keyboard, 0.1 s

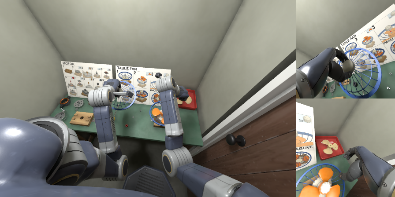R 174 513 407, 3 100 6, 87 -6 49, 55, tips 15 12 124, 24 82 126, 7 82 125, -10 40 66, -21 39 59. L -176 462 424, -6 94 33, 5 34 -94, 38, tips 16 -20 124, 22 -74 125, 6 -71 126, -10 -43 56, -22 -42 51. Base. Camera 741, 0 78 63, 100 0 0

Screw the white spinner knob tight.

R> d13 r2 w6 i2 q4 l1 x1 L> d23 f2 s4 k2 e3 x15
